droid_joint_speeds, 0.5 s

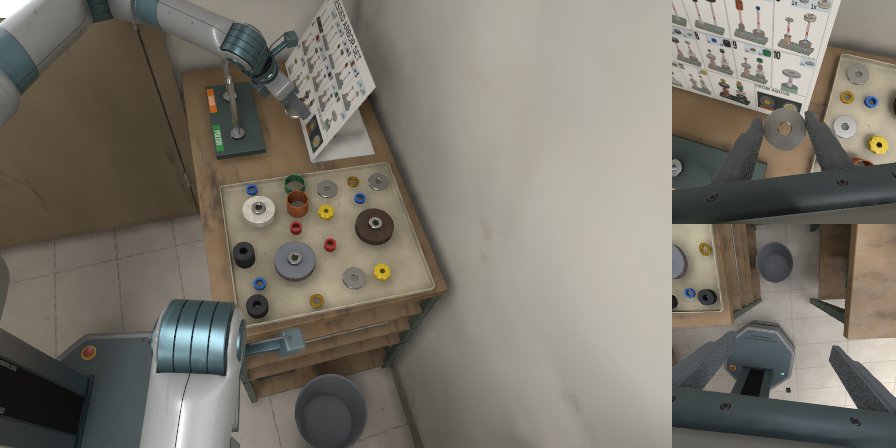R joints 98 34 -80 117 -77 100 -96, 507 -125 342, 0 0 -100, 0 -100 0, 128. L joints 77 76 -81 107 58 -75 69, 619 578 207, 42 28 -87, 56 -83 0, 57. Torso joints 780. Base. Camera 589 -253 1020, 11 51 -85, 99 -7 8

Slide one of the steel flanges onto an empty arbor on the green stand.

[0.00, 0.00, 0.00, 0.00, 0.00, 0.00, 0.00, 0.00, -0.06, 0.47, 0.09, -0.04, 0.17, 0.11, -0.21, 0.63, 0.000, 0.000, 0.000, 0.000]
